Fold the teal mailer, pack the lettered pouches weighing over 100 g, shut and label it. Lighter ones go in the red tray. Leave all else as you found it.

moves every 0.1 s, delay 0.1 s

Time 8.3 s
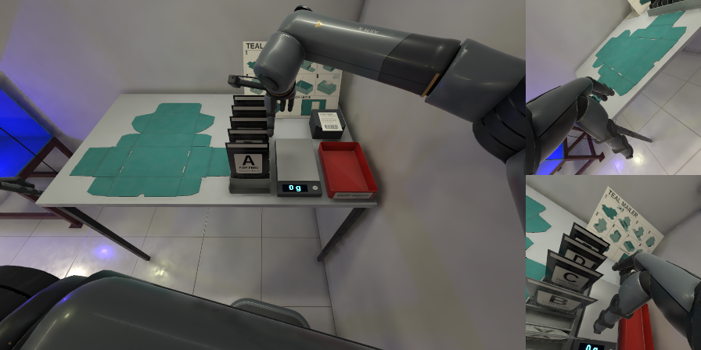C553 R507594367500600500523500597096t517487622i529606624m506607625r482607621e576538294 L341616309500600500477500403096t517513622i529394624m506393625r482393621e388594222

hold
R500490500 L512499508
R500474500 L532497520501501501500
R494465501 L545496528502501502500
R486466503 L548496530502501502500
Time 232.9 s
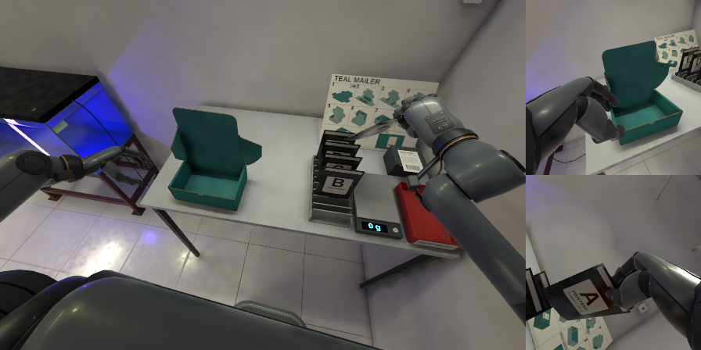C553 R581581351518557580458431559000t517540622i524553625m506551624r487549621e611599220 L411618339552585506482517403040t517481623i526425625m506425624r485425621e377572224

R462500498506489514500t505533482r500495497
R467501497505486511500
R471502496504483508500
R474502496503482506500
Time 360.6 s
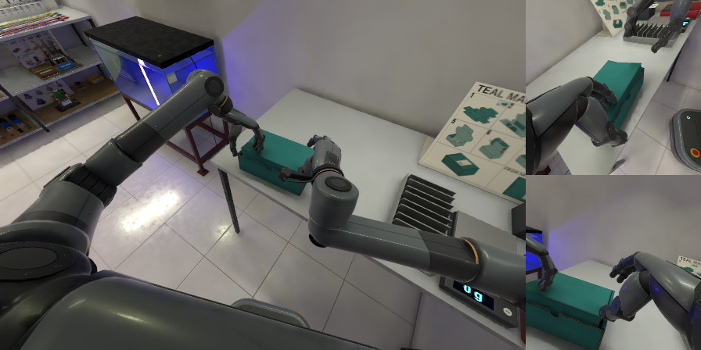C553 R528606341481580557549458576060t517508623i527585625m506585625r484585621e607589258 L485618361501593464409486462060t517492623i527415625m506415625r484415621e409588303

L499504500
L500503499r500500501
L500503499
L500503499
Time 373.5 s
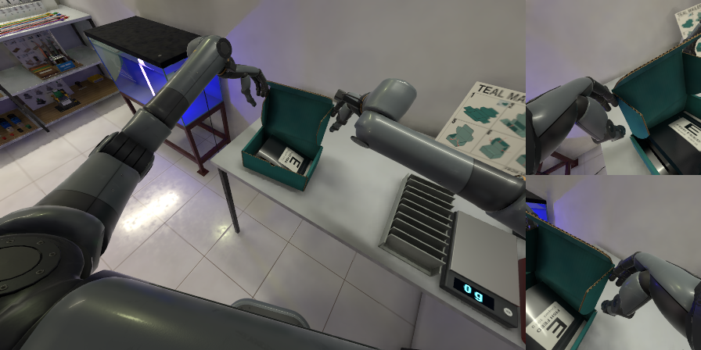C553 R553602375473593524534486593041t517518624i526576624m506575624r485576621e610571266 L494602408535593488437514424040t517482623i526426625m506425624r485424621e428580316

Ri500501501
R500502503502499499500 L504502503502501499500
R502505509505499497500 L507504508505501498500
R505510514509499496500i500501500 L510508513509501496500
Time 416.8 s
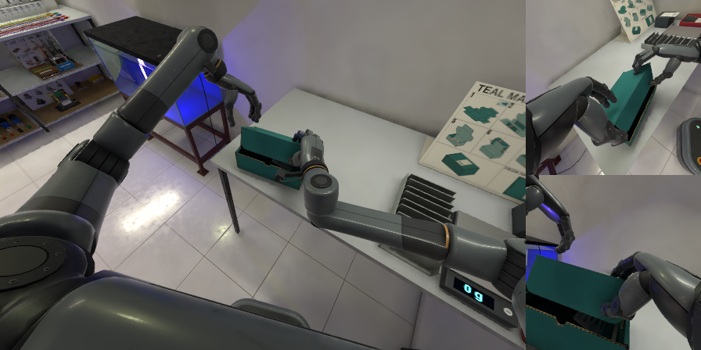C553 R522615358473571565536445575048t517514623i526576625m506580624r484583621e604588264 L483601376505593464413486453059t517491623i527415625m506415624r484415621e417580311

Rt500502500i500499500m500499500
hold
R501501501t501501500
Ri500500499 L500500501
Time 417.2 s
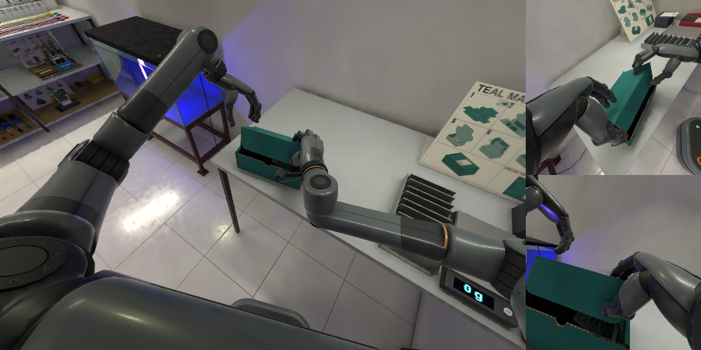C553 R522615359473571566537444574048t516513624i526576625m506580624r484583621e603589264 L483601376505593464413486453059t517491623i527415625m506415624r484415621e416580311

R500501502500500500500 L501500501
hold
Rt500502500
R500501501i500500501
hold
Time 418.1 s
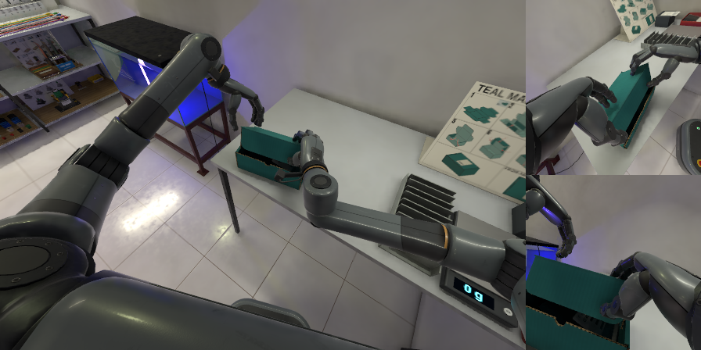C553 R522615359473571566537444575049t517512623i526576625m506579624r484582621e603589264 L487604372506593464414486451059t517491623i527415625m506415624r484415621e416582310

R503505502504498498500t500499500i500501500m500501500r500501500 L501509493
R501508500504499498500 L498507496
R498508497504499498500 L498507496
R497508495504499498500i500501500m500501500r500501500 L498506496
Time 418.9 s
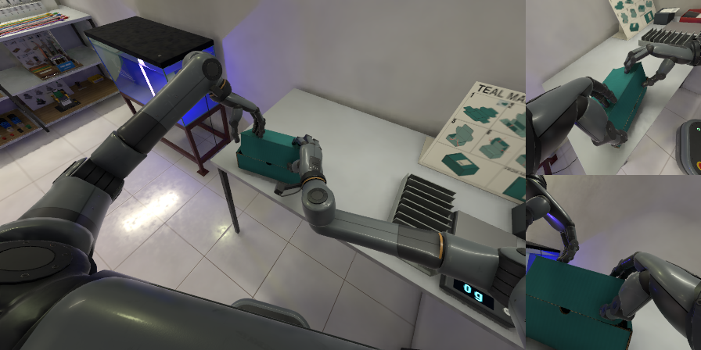C553 R522619357475565571533436570056t517510623i526579625m506584625r484587621e603591262 L487609368506593465414487451060t517491623i527415625m506414624r484415621e412587306

R499506498t499496500i500505500m500502500r500501500 L497516493m500501501
R500503499i501506499m500501499 L496526491m500502502
R501499500499500501500t498494500i501508499m500503499r500502500 L494534489
R503494500t499496500i500504500 L494539489m500502503
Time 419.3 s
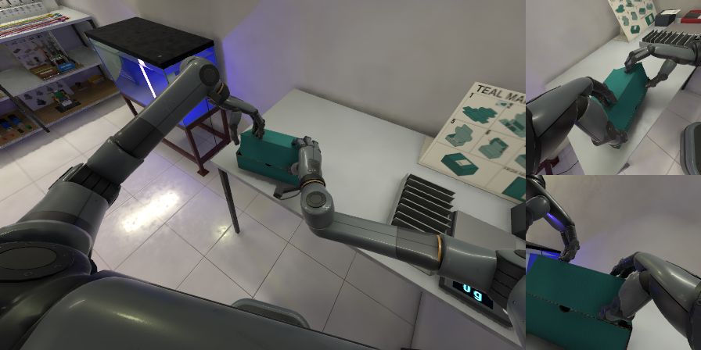C553 R522620357475565572532435569064t517506623i527585625m506587625r484590621e603592262 L486610368509594468414491449060t517491623i527415624m506414623r484415621e411588304

R500502503t500502500i500499500m500499500r500500499 L500502503500500500500
Rr500498500 L500502504499500501500m500503504
Rt500504500i500498500r500496500 Lm500503503
Rt500504500r500495500 Lm500501500
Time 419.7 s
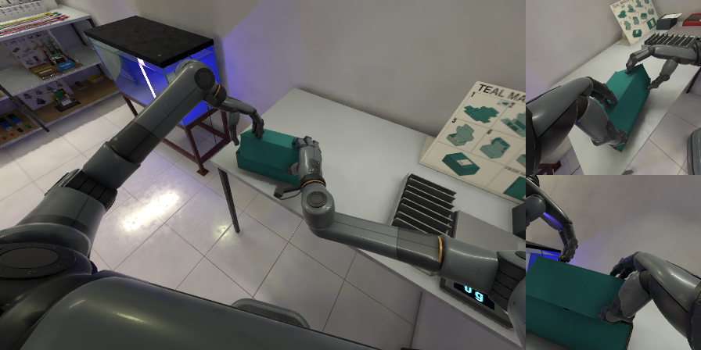C553 R522620356474565571532436570066t517504623i527587624m506587624r484590621e603592260 L486611367513595470414496449060t517491623i527415625m506415626r484415621e409590300

Rr500497500 Lm500500499
Rt500504500
Lm500500499
R500501502500500499500t500504500 Lm500500499
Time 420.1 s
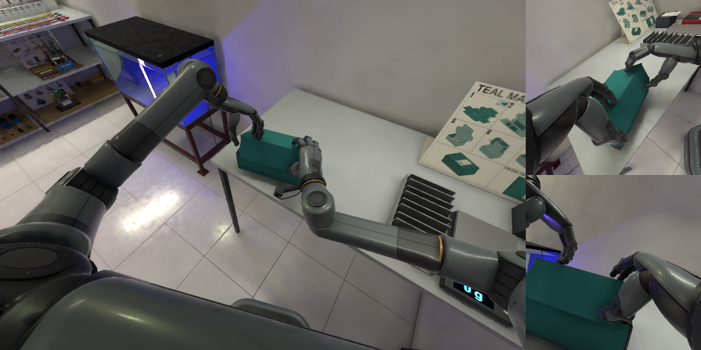C553 R522620356474565571532436570065t517506623i527587625m506587624r484587621e603592261 L486611367512595470414494449060t517491623i527415625m506415625r484415621e409590302

hold
hold
hold
R501496503499498501500 L503494505498499502500
R502492506497496502500 L505487510496498503500
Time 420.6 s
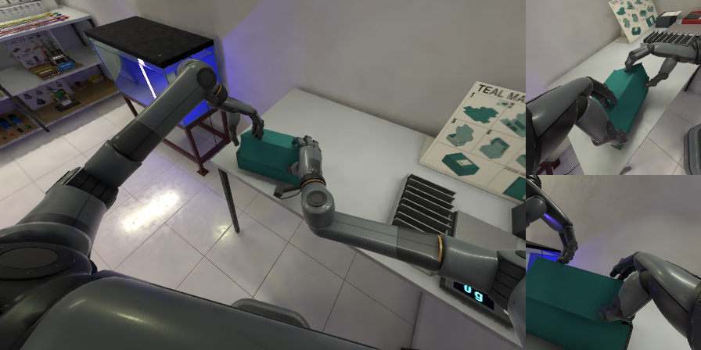C553 R522620356475565571532436570064t517507623i527587625m506587624r484587621e603592261 L486611367511595470414494449060t517491623i527415625m506415624r484415621e409589302

R503489508494496503500 L506483513496497504500
R503489508492497503500t499504500i500499500m500499500r500498500 L506485512496497504500
R502490508492498503500e505485506 L504490507
R502492508492500503500t499504500i500497500m500498500r500499500 L501497502499499501500
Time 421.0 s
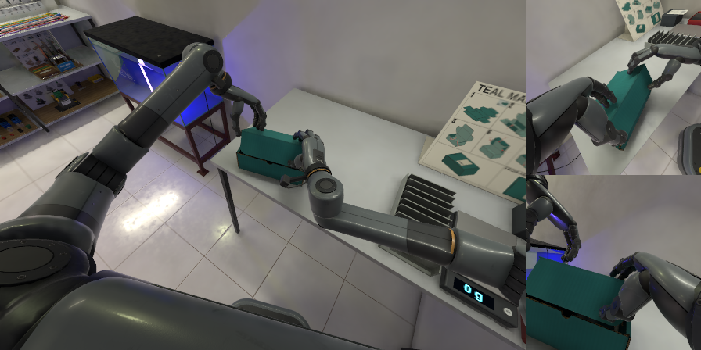C553 R523616358469570564530443576062t517508623i527586625m506587624r484587621e605588262 L488605372508593464417486446060t517491623i527415625m506415624r484415621e414584308

R502496507496500501500t500506500i500497500
R502500506502500499500t501509500i500496500m500498500r500499500
R502503504507500498500t501507500 L500500501
R501505502510500497500t500507500i500497500m500498500
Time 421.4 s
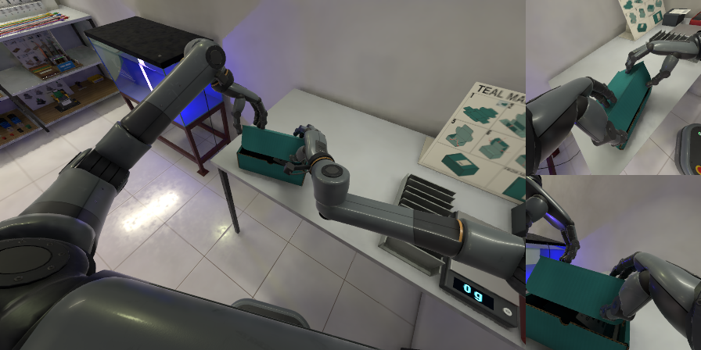C553 R524614361467573560531448580057t517511623i527583625m506585624r484586621e606585264 L488604372507593463417485446060t517491623i527415625m506415624r484415621e416584309

R501504500507500497500t500506500i500497500m500497500
Rt500506500i500497500m500497500
Ri500497500m500497500
Ri500497500m500497500
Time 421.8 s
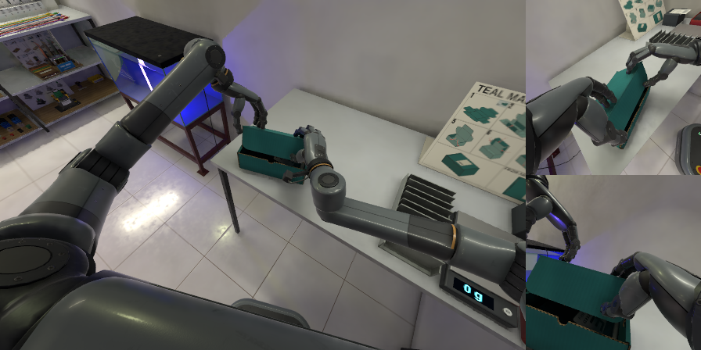C553 R524615362469568567529440574052t517514624i527581625m506584624r484586621e605587262 L488604372507593463417485446060t517491623i527415625m506415624r484415621e415584309

Rt500506499i500497500m500497500
Rm500497500r500499500
Ri500497500m500497500
Rm500497500
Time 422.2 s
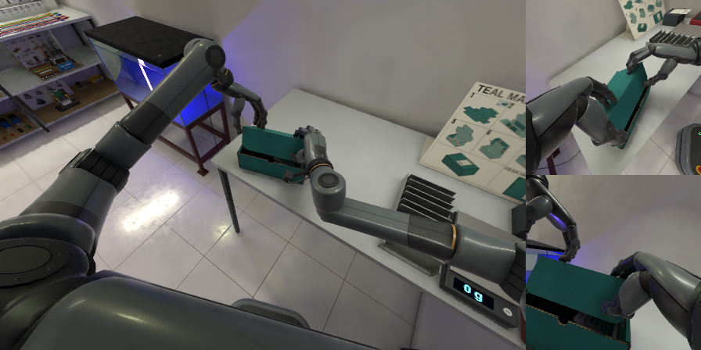C553 R524615362469568567529440574048t518516623i526579625m506582625r484585621e605587262 L488604372507593464417485446060t517491623i527415625m506415624r484415621e415584309

Rt499502500i500499500
R500501501t499501500
hold
Rt499501500m500499500
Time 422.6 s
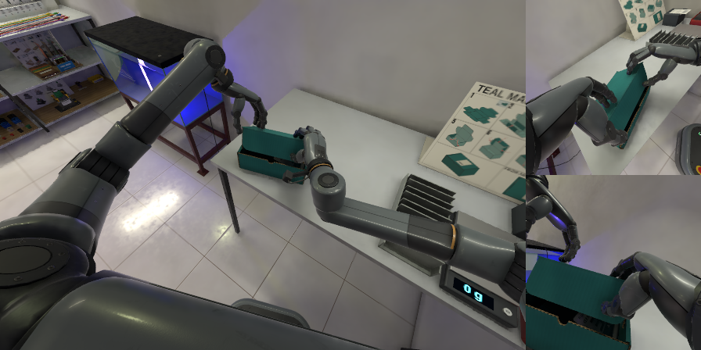C553 R524615362469568567529440574047t517516623i526578625m506581625r484585621e605588262 L488604372507593464417485446060t517491623i527415625m506415624r484415621e415584309

Rt499500500i500501500
hold
L503501501502499497500t500502500i500498500m500498500r500498500
L508503503506496493500
L511505504509494490500t500503500i500497500m500497500r500497500
L510507504510493488500
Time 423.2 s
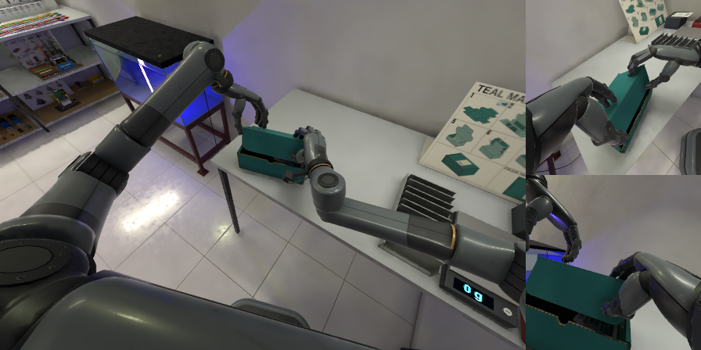C553 R524615362469568567529440574048t517515623i526579625m506581625r484585621e605588262 L490605373513594468418491443062t517492623i527414625m506414624r484414621e415586307

L508508503511493488500t500503500i500497500m500497500r500497500
L505510502510494488500
L503511501510494488500t500504500i500497500m500497500r500497500
L500513500511494489500
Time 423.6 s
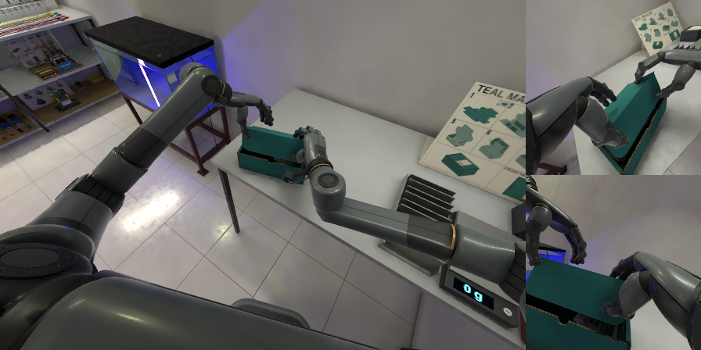C553 R524615362469568567529440574048t517515623i526579625m506581625r484585621e605588262 L494607375529594482424512436067t517495624i527411625m506411624r484411621e411594299

L498514499512494489500t500503500i500497500m500497500r500497500
L497515499512494489500
L498512501509495492500
L500507504504497496500
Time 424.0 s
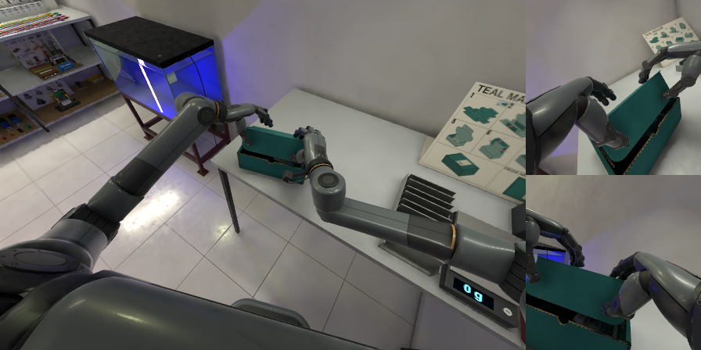C553 R524615362469568567529440575048t517515623i526579625m506581625r484585621e605588262 L494612375545589501433535434074t516498624i528408625m506408624r483408621e408604287

Rt500501500 L502503505
hold
hold
hold
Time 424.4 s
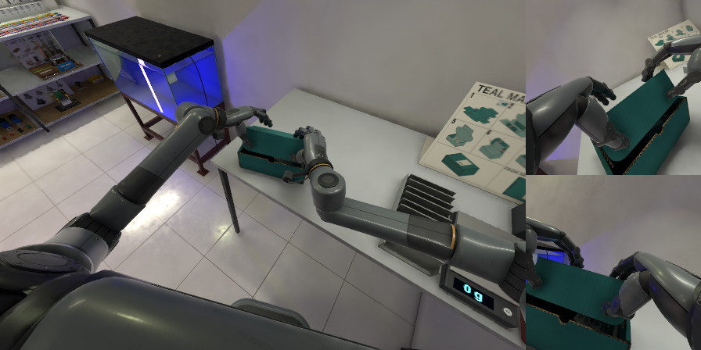C553 R524615362469568567529440574049t517515623i526579625m506581625r484585621e605588262 L494615377550586508438542434076t517500623i528407625m506407624r483407621e409606285

hold
hold
hold
R501500501502500500500t500501500 L500501501
R502501504504498499500t500501500m500500501 L501502502
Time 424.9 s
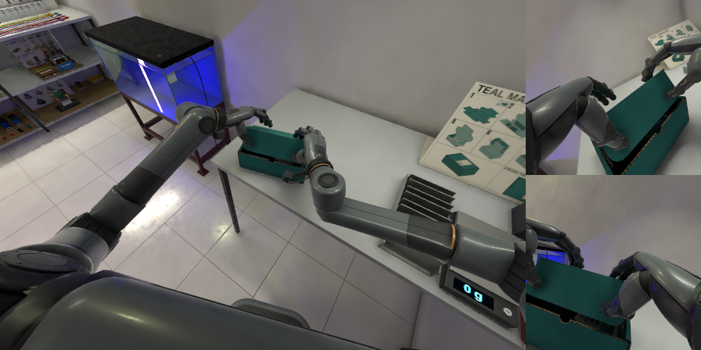C553 R524615362469568567529440574049t517515623i526579625m506581625r484585621e605588262 L494615377550586508438542434076t517500623i528407625m506407624r483407621e409606285

R502502505505497499500t500499500i500501500m500501500r500501500 L501503502
R502503504505498499500t499500500i500499500m500498499r501494500 L501504502
R500504501505499498500i500499500 L501504502
R499505499504499498500t500502500m500499500 L501504501
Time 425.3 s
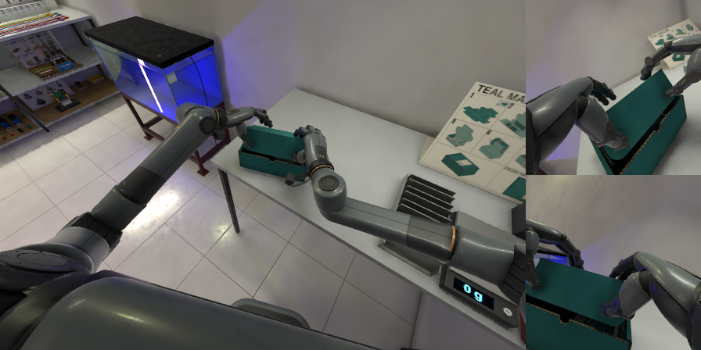C553 R525615363468564570526435571050t517514624i526579625m506581625r484584621e605588261 L494616378550586508438542434076t517500623i528407625m506407624r483407621e409606285

R499506498503500499500t501511499i500495500m500497500r500499500 L500504500
R499506498502500500500t501521497i499489499m500494499r500497500e499501500 L499505499
R499506498t502530493i499485497m500491498r500496500 L499505499
R499505498500500500500t501520496i499490498m500494499 L499504499
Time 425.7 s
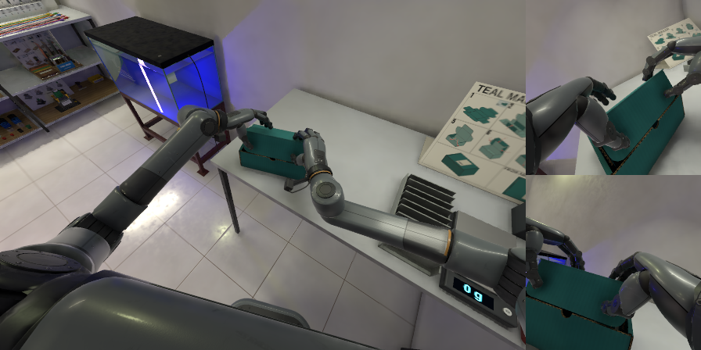C553 R524618363469561573524431568040t518520623i526574625m506578625r484581621e605590261 L495618378550586508438542434076t517500623i528407625m506407624r483407621e410606285

R500504498t500504499i500498499m500499500r500497500 L500503499
R500502499t499499501i500496500m500495500
Rt499495501i500498500m500496500r500499500
Rt499497501r500499500
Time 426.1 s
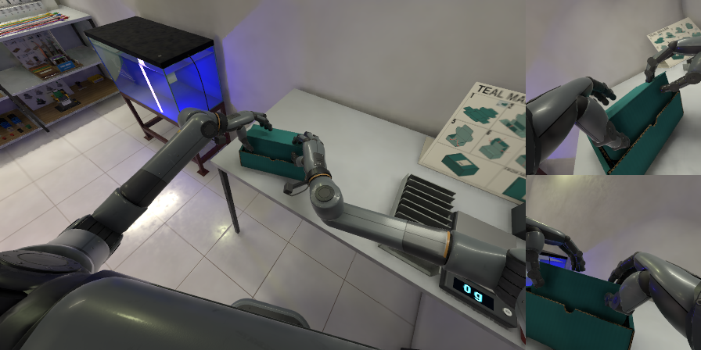C553 R524619362469561573524431568024t518531621i526569624m506574624r485577621e605590261 L495619377550586508438542434076t517499623i528407625m506407624r483407621e410607284

hold
Rt499498501i500501501 Lt500499500m500501500r500501500
Rt499497501m500498500 L499499499497501503500i500501500
L497497497493503507500
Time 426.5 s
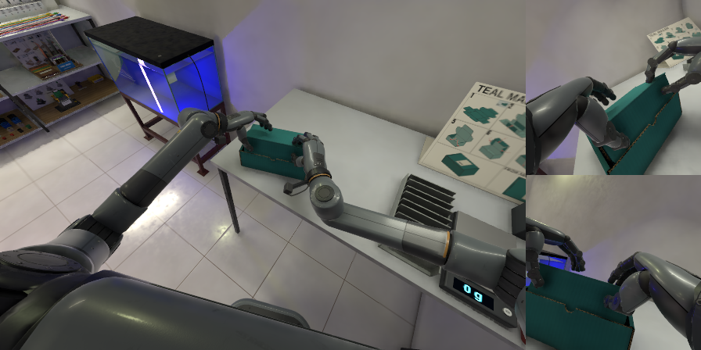C553 R524619362469561573524431568026t517528623i525569624m506572624r485577621e604590261 L494619377550586507438541434075t517499623i528407625m506408624r483408621e410607284

Rt500498500 L497494497490504510500t500498500r500502500
Rt500492500i501506500m500504500r500499500 L497492497489505512500t500493500i500503500m500502500r500503500
Rt500492500i501507500m500505500 L497491496489505511500t500497500m500503500
Rm500506500 L497494498493502507500t500493500i500504500r500502500
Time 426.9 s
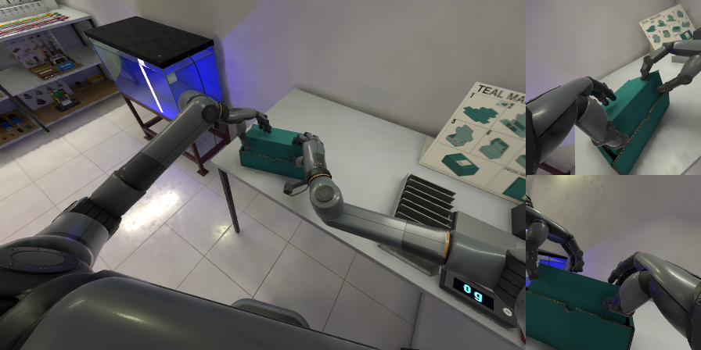C553 R524619362469561573524431568034t517522623i526572625m506574624r485576621e604590261 L493617375536593492429522433069t517495624i528410625m506409624r484410621e409601291

Rm500502500 Lt500501500i500502500m500502500
L500499499t500501500
Rm500499500
Rm500499500 L500500500
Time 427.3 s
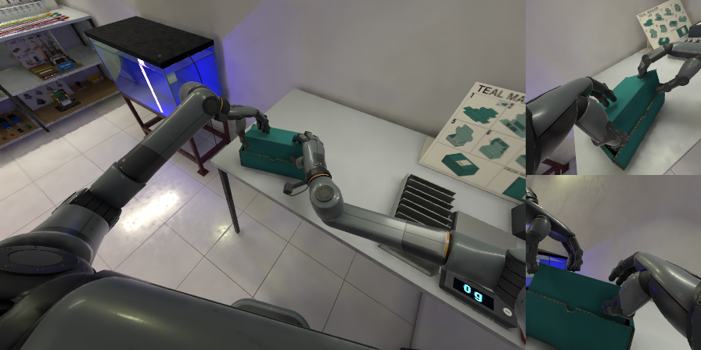C553 R524619362469561573524431568042t517518623i526576625m506577624r485576621e605590261 L492616374532594487428516433066t517494624i527412625m506411624r484411621e409598295

L500500500
L499497499497501503500
L498493497493503506500t500498500i500502500m500502500r500502500
L498490497491504508500t500496500m500501500
L498489496490504510500t500499500i500501500r500501500
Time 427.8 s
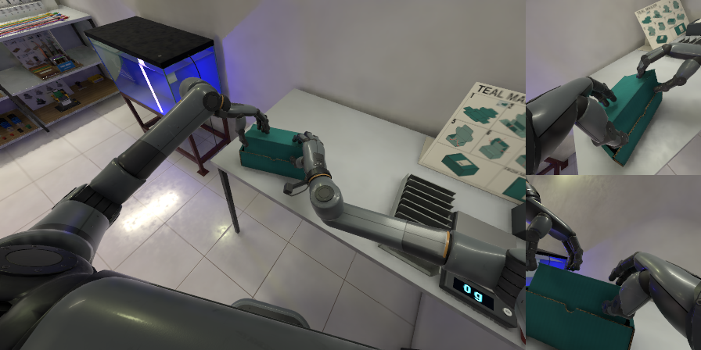C553 R524619362469561573524431568042t517518623i526576625m506576624r485576621e605590261 L492615374529594484426512433066t517494624i527412625m506412624r484412621e410596297

L498491496490504510500t500497500i500502500m500501500r500502500
R500499499t500498500i500502500m500502500r500501499 L498494497490503509500t500492500i500505500m500503500
Rt500495500i500504500m500504500r500504499 L498500497493502506500t500499500i500501500m500501500
R501498500t500498500i500502500m500501500r500502500 L499504497498501503500t500502500m500501500
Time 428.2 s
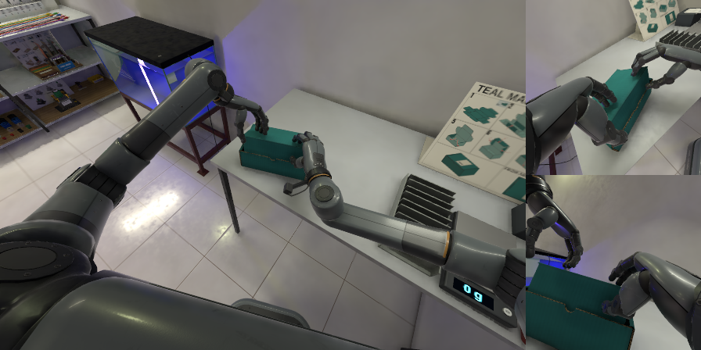C553 R524619362469561573524431568042t517518623i526576625m506577624r485577621e604590261 L490611372513593467422489438059t517490624i527415625m506414624r484414621e413589305

R502493499t500494500i501506500m500505500r499506501 L499505498
R504488496t500498500i500501500m500501500r500501501 L499503499
R509484495495500501500t500495500i500505500m500505500r500505500 L499509496
R514482495489500502500t500499500i500501500m500501500r500501500 L498518493
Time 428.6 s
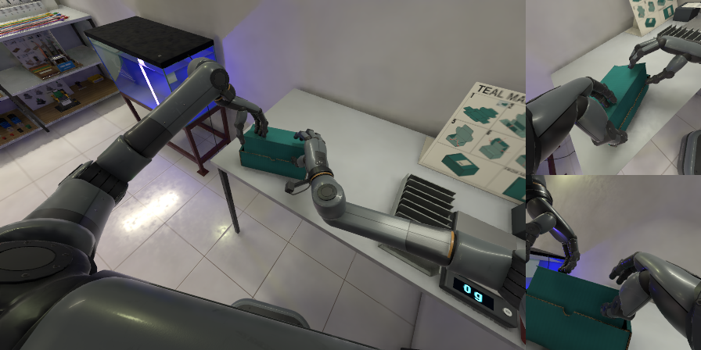C553 R525616361469561573524431568052t517512623i527581625m506581624r484582621e606589260 L490613371511593465422486439060t517491624i527415625m506414624r484415621e414589305

R515481494486500502500t500497500i500503500m500503500r500503500 L498519493
R515480493486500501500t500499500i500501500m500501500r500501500e517468498 L499512495m500501501
R516481493485500501500t500498500i500502500m500502500r500502500 L500506498
R516481494486500502500
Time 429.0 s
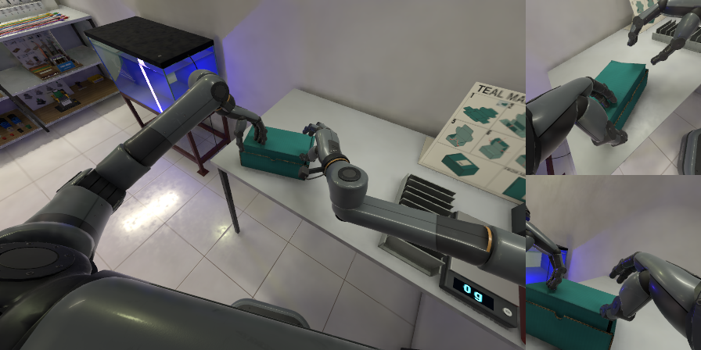C553 R531609358467573560526445580057t516510623i527584625m506583624r484584621e613579258 L489619369511593465422486439060t517491624i527415625m506415624r484414621e412591302

R510487496490500501500
R504495498
hold
hold
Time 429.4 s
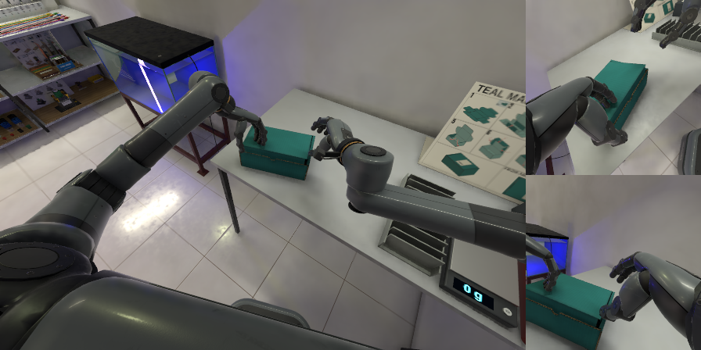C553 R535604356466580549526458587059t516509623i527585625m506585624r484585621e617569257 L489619369511593466422486439060t517491624i527415625m506415625r484415621e412592302

hold
L499502500
L499504500
L500505500
L500504500
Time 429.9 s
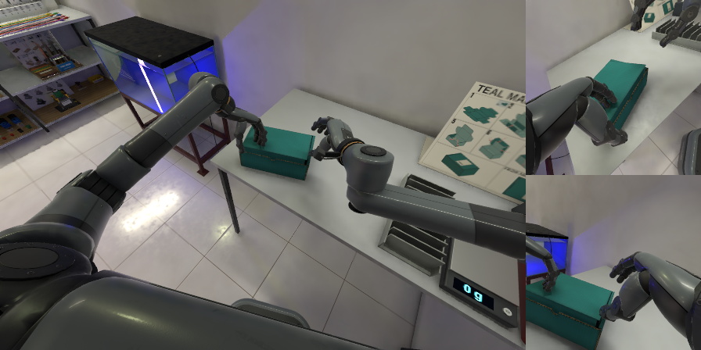C553 R535604356466580549526458587059t516509623i527585625m506585624r484585621e617569257 L489620369511593466422486439060t517491624i527415625m506415625r484415621e412592302

L500504500
L500504500
L500505500r500500501
L500505500
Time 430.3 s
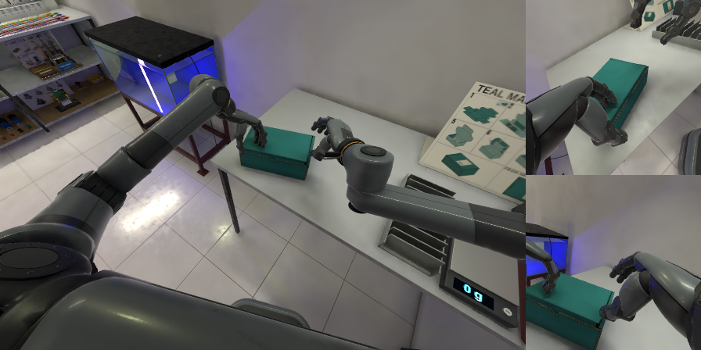C553 R535604356466580549526458587059t516509623i527585625m506585624r484585621e617569257 L489622369511593465422486439060t517491624i527415625m506415625r484415621e412592302

L500504500
L500504500r500499500
L500504500
L500504500
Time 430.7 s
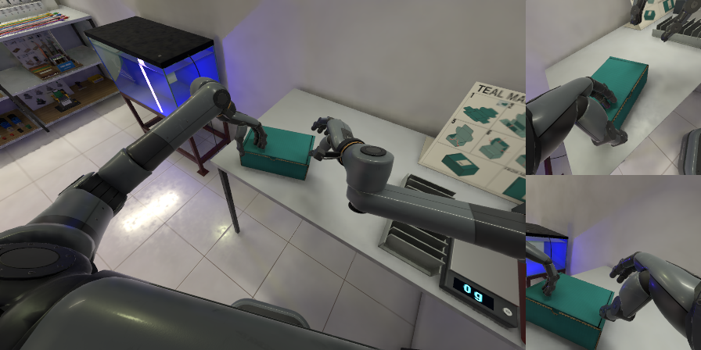C553 R535604356466580549526458587059t516509623i527585625m506585624r484585621e617569257 L489623368511593465422486439060t517491624i527415625m506415625r484416622e412593301

L500504500
L500504500
L500504500r500498499
L500505499
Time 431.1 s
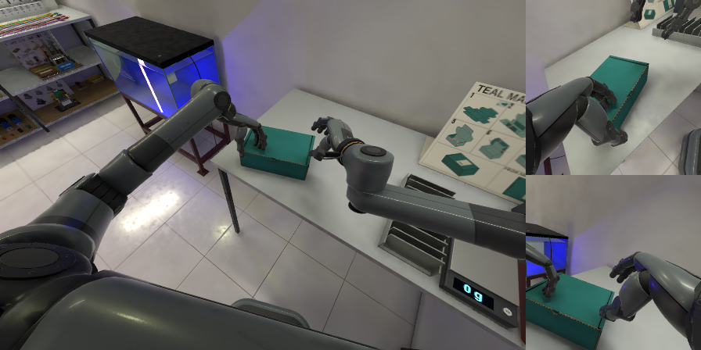C553 R535604356466580549526458587059t516509623i527585625m506585624r484585621e617569257 L489625369511593466422487439060t517492624i527415625m506415625r484416621e412593301

hold
L499505500
Lr500497501
hold
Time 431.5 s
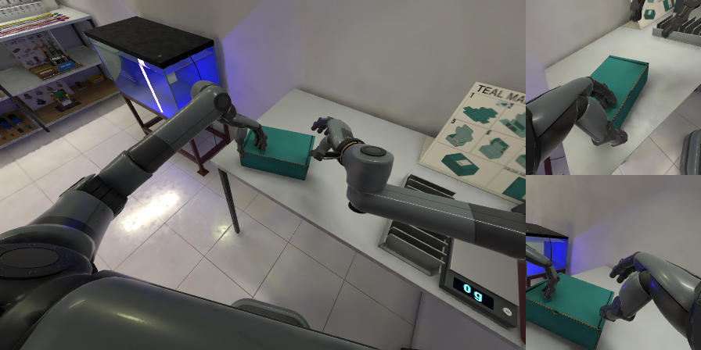C553 R535604356466580549526458587059t516509623i527585625m506585624r484585621e617569257 L489625369511594466422487439060t517492624i527415625m506415625r484416620e412594301

hold
R523501496502499499500t500501500i500499500m500499500r500499500 L499492500t500498500i500502500m500502499r500500501
R546501490504497499500t501505500i500498500r500496500e520484459 L500482500t500495500i500503500r500504501
R557500486506496499500t501514500i500494500m500497500e521480449 L502482500501500501500t501482499i499510500m500505499
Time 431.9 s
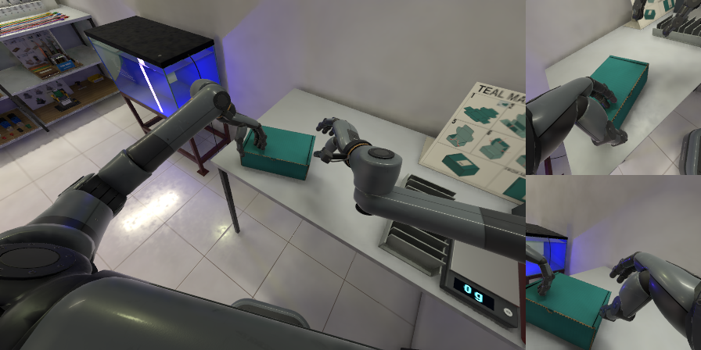C553 R539604355466580550525456586059t516509623i527585625m506584624r484585621e619569253 L489624368511593466422487439059t517491624i527415625m506416625r484415621e412593301

R556500483506496499500t500504500i500496500m500495500r500496500e515483450 L502491500503501501500t502476497i499513499m500507499r501506500
R554501482505496498500t500503500m500498500r500497500e510487451 L500498502504501501500t500499500i500503500m500504500
R551501483505496498500t500508499i500494500m500496500r500496500e506491453 L499500504504500501500t500501500i500502500r500505500
R541502485504497498500t500500501i500497500m500497500e502497463 L500500504504500500500t499508501m500503501
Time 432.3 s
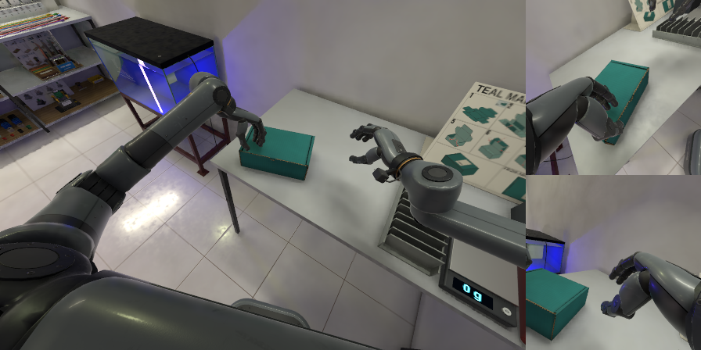C553 R565604348465576555518448583047t517517623i527580625m506581624r484580621e625561232 L489620369509595470422488439036t518476623i526425624m506422624r485422621e412592302

R531503487503497499500t500505500i500495500m500497500e500502471 L501499504503500500500i500501500
R524501489503497500500t500495500i500501500e497516474 L501499504502500501500
R523502489502497500500t500499500i500499500m500498500r500498500e492537468 L500500504502501501500t500499500i500502500m500502500r500503500
R526503485502498499500t500498500m500498500e482558460 L500500505503501500500t500498500m500501500
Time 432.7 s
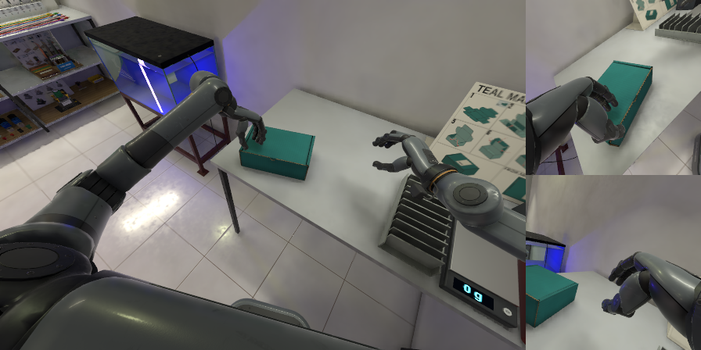C553 R578605342464574557513444582041t517519623i526576625m506577624r485577621e625563218 L489620371508596474422490439039t517480623i526426625m506425625r485425621e412592302

R532503481503499498500m500498500e472565458 L500500506504500500500t501489498i500506499m500503499
R535502478504500498500t500501500i500498500m500498500r500498500e469554463 L501499506503500501500t500497500i500504500m500505500r500504500
R537502473503506495500t500503500i500497500m500499500e478523463 L502499508503500501500t500499500i500501500m500501500
R540504468502513491500t500502500i500498500m500498500r500498500e487495460 L502499512505501501500t500491498i500506499m500503499r500505500
